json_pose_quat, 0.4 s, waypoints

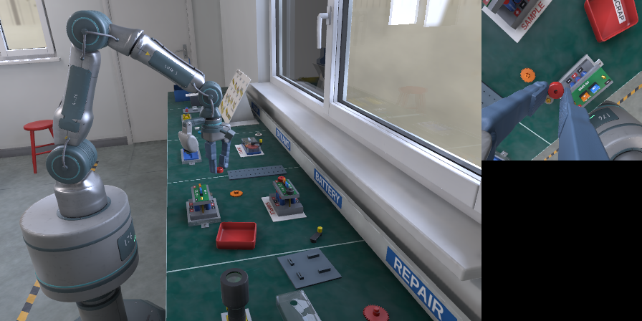R 480 53 143, -2 -3 -100, -74 -67 3, 24. Base. Camera 647 -1026 629, -7 92 -39, 100 5 -5
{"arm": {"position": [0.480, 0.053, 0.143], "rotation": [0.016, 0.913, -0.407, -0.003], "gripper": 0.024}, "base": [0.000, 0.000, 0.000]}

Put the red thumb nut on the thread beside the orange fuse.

{"arm": {"position": [0.402, 0.051, 0.130], "rotation": [0.018, 0.948, -0.319, -0.009], "gripper": 0.014}}
